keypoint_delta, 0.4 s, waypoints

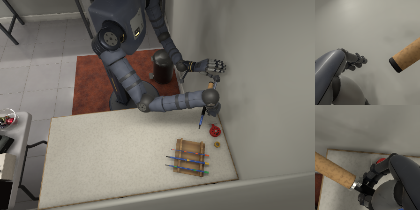R 273 832 411, -29 88 37, 90 39 -22, 10, tips 15 34 124, 23 59 125, 7 59 125, -10 43 56, -22 41 51. L 352 786 589, 94 19 -29, -10 95 31, 96, tips 15 12 123, 21 -106 124, 4 -106 125, -13 -107 122, -28 -104 102. Base. Camera 1032, 1 90 44, 100 -2 0

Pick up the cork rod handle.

R500500499509503498491495503t503519493i499490496m499492497r500500500l500500500 L468537414513474486490468503 B500500500
